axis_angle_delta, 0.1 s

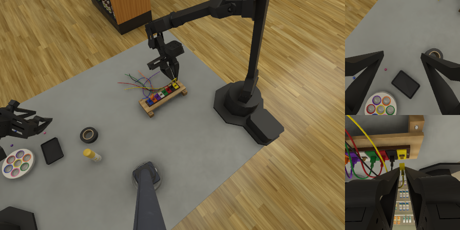R 264 -276 82, -66 -5 -75, 9 -100 -1, 9. L 336 207 128, 35 -44 -83, -80 -60 -2, 66. Camera -107 -33 647, 38 -24 -90, -53 -85 0

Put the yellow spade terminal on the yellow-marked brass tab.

right position: 0.0 0.0 -0.1; rotation: -0.98 -0.15 0.10 0.8; gripper: 0.0
left position: 0.0 0.0 0.0; rotation: 0.25 -0.96 0.09 0.1
